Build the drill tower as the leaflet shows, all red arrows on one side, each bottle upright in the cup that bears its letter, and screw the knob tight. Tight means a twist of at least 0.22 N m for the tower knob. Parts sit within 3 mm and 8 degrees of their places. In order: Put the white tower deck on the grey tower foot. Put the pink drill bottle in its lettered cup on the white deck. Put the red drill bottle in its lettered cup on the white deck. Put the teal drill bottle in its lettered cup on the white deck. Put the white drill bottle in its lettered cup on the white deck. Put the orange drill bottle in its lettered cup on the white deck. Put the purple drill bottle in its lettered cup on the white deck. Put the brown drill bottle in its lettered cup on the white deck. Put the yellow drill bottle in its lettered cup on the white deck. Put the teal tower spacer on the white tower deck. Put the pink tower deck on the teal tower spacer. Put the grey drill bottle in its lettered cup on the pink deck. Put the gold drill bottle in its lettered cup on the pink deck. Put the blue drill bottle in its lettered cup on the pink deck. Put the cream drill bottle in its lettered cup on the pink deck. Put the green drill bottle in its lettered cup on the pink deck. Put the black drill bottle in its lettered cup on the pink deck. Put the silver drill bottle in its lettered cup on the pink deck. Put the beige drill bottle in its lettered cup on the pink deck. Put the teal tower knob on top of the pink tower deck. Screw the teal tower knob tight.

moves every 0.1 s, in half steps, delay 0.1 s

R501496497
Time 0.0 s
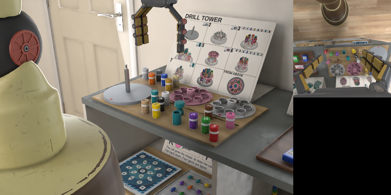C524 R508571491500600500430500571132e464440419

B502503500
B507512500
B514524500
R496500505 B520536500
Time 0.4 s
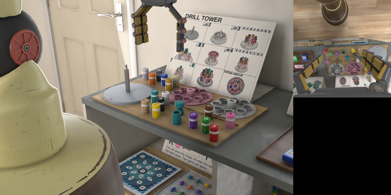C524 R508570494500600501430499571132e463440422

B526546500
B530552500
B532556500
B532556501
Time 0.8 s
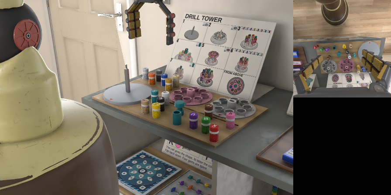C524 R501571517500600500430500571132e458440441

B531554501
B527548500
B522539500
B516528500
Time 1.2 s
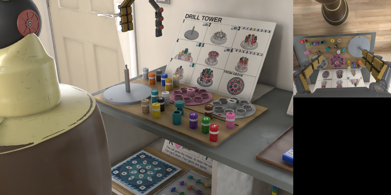C524 R494571542500600500430500571132e450440469

B510516500
hold
hold
hold
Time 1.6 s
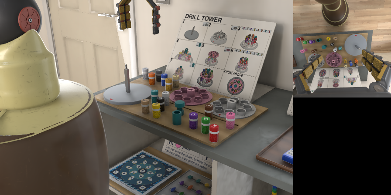C524 R493571546500600500430500571132e449440473

hold
hold
hold
hold
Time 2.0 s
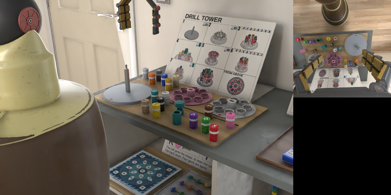C524 R493571546500600500430500571132e449440474

hold
R506500494500500500460
R513508491498500501460
R530524484494500506460
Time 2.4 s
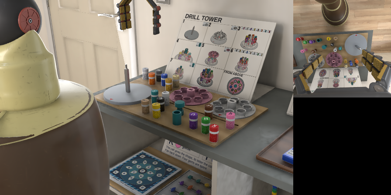C524 R494571546500600500430500571132e449440474

R550538478492500510500
R569554470489500512460
R582564464486498512460
R587568458485498513460
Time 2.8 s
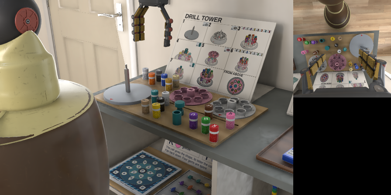C524 R505581541492599493430499571112e458445480

R590570458485500513460
R590570458486500515460
R586568459485498513460
R575558464488498511461
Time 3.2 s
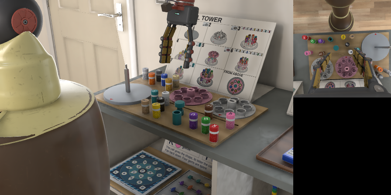C524 R526597533480596481429499570070e482463491

R559546472490500507500
R538528481493500504500
R519514489
R507502496
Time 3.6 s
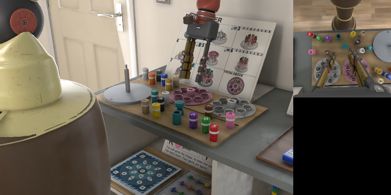C524 R535605529475594476429499570040e491471493

hold
hold
hold
hold
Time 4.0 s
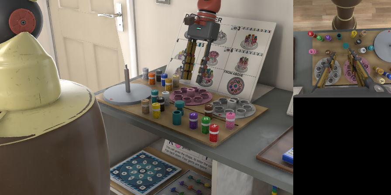C524 R536605529476594476429500570040e491472493

R499494498
hold
R498494497
hold
hold
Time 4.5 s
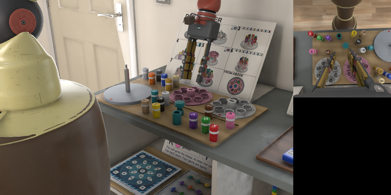C524 R535605529476594476429500570040e491471493

R505498497502500499500
R513498498503500498500
R530502499507500493500
R550508500513500487500
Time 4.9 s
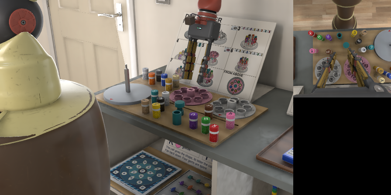C524 R537605529477595477429500570040e492472492

R575520500520500479500
R592530503525500476500
R598536501526498475500
R593538502525498476500
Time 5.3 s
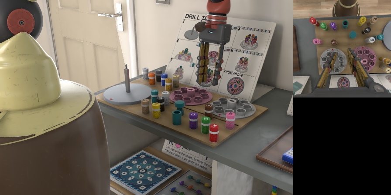C524 R553610529490599491429500570040e497474488

R575532500516500484500
R552526499506500491500
R530514501502500496500
R511506502
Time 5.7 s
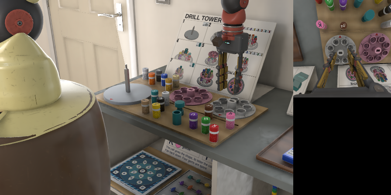C524 R567616530499600500429499570040e501478487

hold
R496496498
hold
hold
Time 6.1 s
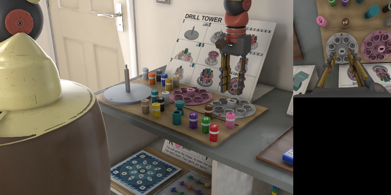C524 R569618530500600500429500570040e502479487

hold
R500504500
R499512498
R497524499
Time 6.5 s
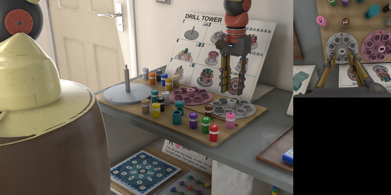C524 R569618530500600500429500570040e502480487

R497530499
R497534499
R499528498
R498520497
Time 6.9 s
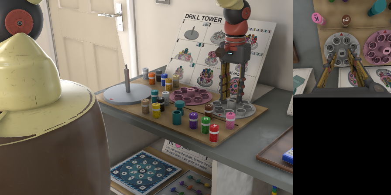C524 R569625530500600500429500570040e504484488

R499510498
R499502498
R497498499
R497498499500500500481
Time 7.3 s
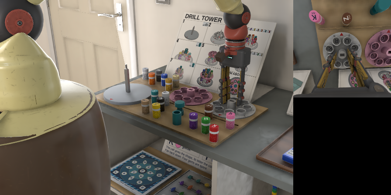C524 R569628530500600500429500570040e505486489

R497496499
hold
hold
hold
hold
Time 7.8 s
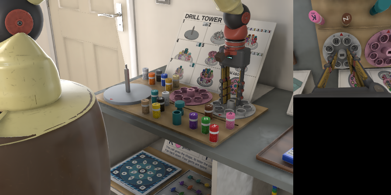C524 R569628530500600500429500570032e505486489

hold
hold
hold
R499496498500500500490
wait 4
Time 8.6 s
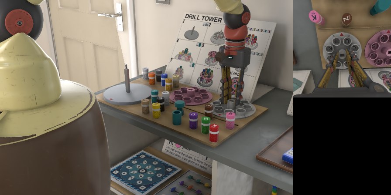C524 R569628530500600500429500570028e505486489

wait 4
R497496499
hold
hold
R497488499
R497478499
R499456498
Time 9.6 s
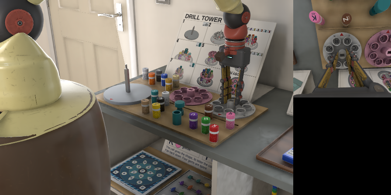C524 R569627530500600500429500570028e505486489

R499438498
R499418498
R496408501500500500500
R489404505
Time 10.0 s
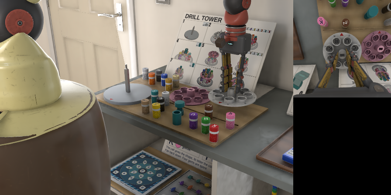C524 R569614530500600500429500570028e502478486

R476406511
R453416520
R433428529
R412452538
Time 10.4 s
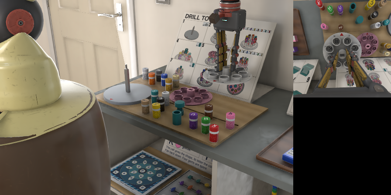C524 R562596533500600501429500570028e493467484

R399472544
R392490547
R392494547
R392496547501498502500
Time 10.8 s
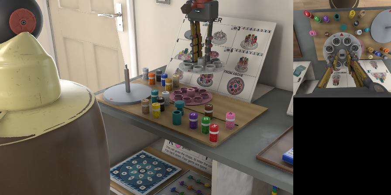C524 R542592542501600500429501570028e481459486

R392496547
R392496547
R392496547
R393496546
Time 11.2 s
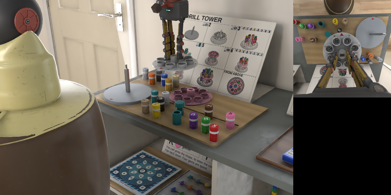C524 R519592553501600500428500569028e470455489

R392496544501498502500
R392496544
R393496546
R399496544
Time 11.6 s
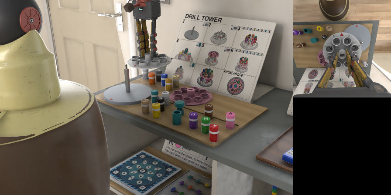C524 R497592562501600500427500569028e459453493

R409496540
R431498530
R451500521
R472502509
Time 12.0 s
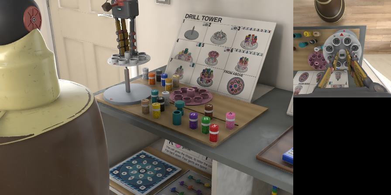C524 R480592570501600500427500569028e451453497

R488500503
R497496499500500500500
hold
hold
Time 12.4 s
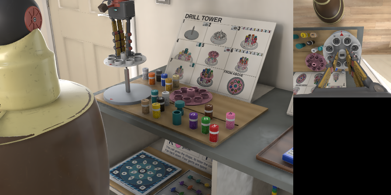C524 R477593571500600500427500569028e450454498

hold
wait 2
R502496496
hold
hold
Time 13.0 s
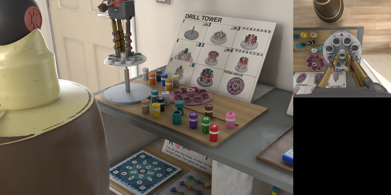C524 R477593571500600500427500569028e450454498

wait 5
R501496494
R501500494
R501504494
R501512494
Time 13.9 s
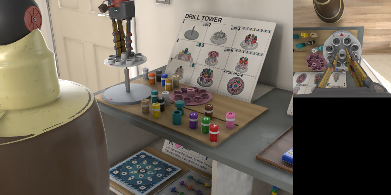C524 R477594571500600500427500569028e450454498

R501518494
R499520496
R501518497
R501516497
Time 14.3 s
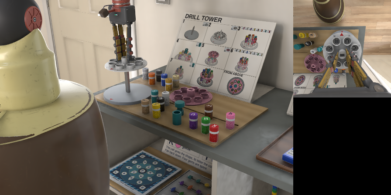C524 R477598571500600500427500569028e450456500

R499514496
R499510496
R501504497
R499500498
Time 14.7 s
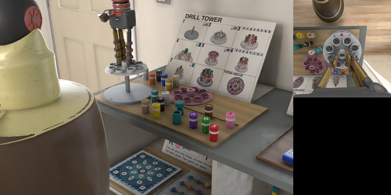C524 R478601571500600500427500569028e451458502

hold
hold
R501504497
R501514497
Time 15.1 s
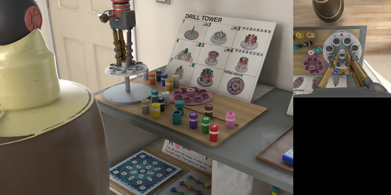C524 R477602571501600500427500569028e451458502

R501530497
R499540496
R499550496
R499554496
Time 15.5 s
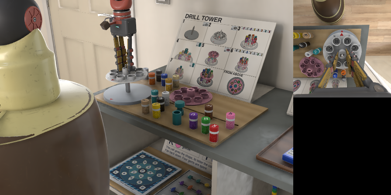C524 R478609571500600500427500569028e452461505

R499554496
R498550497
R498540497
R499532496
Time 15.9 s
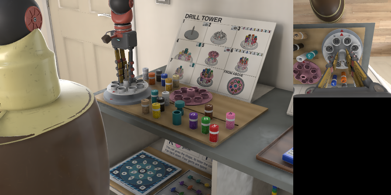C524 R478621571500600500428500569028e454468510

R499518496
R499508496
hold
hold
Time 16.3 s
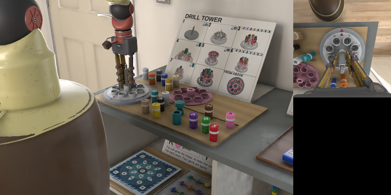C524 R478625571500600500427500569028e455471512

R498498497500500500514
R498498497500500500512
hold
hold
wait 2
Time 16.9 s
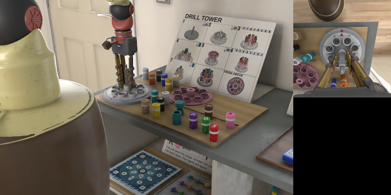C524 R477625571500600500428500569032e455471512

hold
hold
hold
R501488497
R501478497
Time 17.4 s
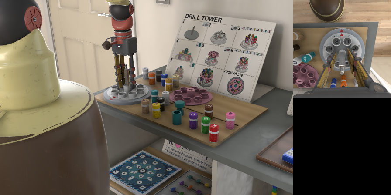C524 R477625571500600500427500569040e455471513

R501456497
R501436497
R501414497
R501408497
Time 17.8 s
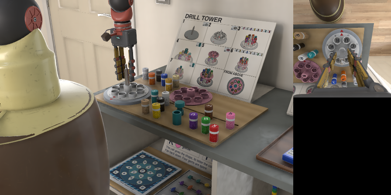C524 R477615571500600501427500569040e454466509

R501412497
R501424497
R500446500
R500468500
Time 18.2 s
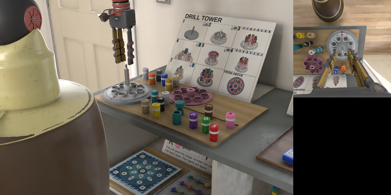C524 R477599571500600501427500569040e451457501

R501488497
hold
R499496496
hold
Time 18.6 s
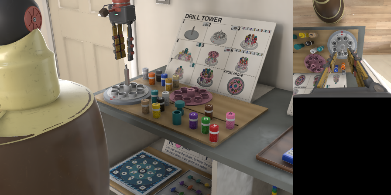C524 R478597571500600500427500569040e450455499

hold
hold
R506498494
R511498488
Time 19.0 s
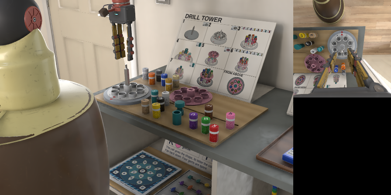C524 R477597571500600500427500569040e450455499

R525496473500502500500
R542496459500504500496
R562496441500506500500
R575496430500508500500
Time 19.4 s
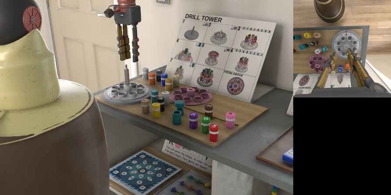C524 R484597565500600500429500570040e453454497

R584496421500508500506
R588500419499508498500
R588506416499508498500
R588516416499508498500
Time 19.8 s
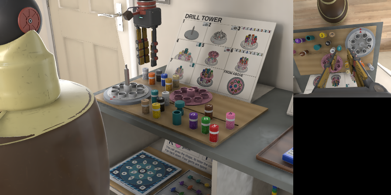C524 R501597549499600501433499574036e460453489

R588522416499510498500
R588526416499510498500
R590528415499508498500
R591528417499508498500
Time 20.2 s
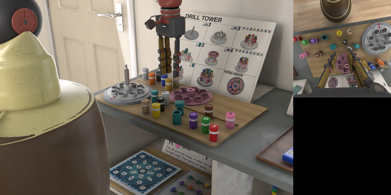C524 R520602532499600501438499578036e470454483

R589528418499508498500
R589528418498508497500
R589528418498508497500
R589528418499508498500
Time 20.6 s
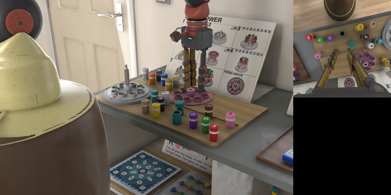C524 R541609514499600501443499582036e485460476

R584530421499508498500
R575528430499508498500
R560524445499506498500
R544518461498504497500
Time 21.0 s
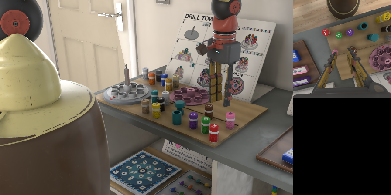C524 R555615500499600501447499585036e494465471

R523510477498502497500
R509502492
hold
R497496499
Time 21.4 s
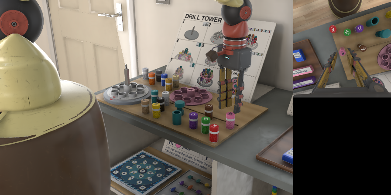C524 R560617496500600500449500586036e498468469

hold
hold
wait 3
R495498503
hold
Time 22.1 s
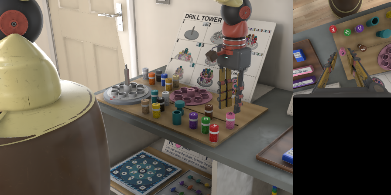C524 R560617496500600500449500586036e498468469

hold
hold
R497504499
R497512502
R497524502
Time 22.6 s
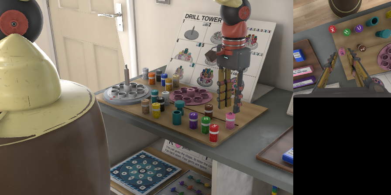C524 R560618496500600500449500586036e498468470

R497528502
R497524499
R497514499
hold
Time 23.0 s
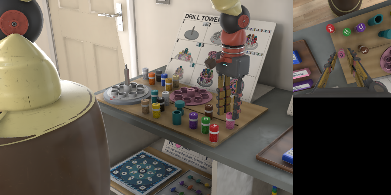C524 R560624497500600500449500586036e501473471

hold
hold
R498498501500500500481
hold
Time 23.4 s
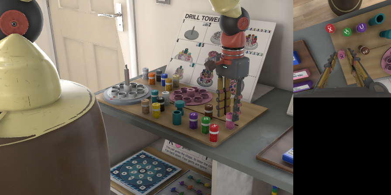C524 R560625497500600500449500586036e501473471

hold
hold
hold
R496496498
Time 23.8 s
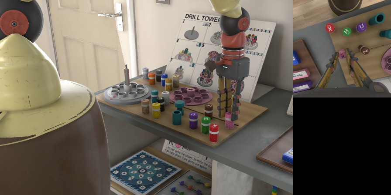C524 R560625497500600500449500586026e501473471

hold
hold
R498496501500500500490
hold
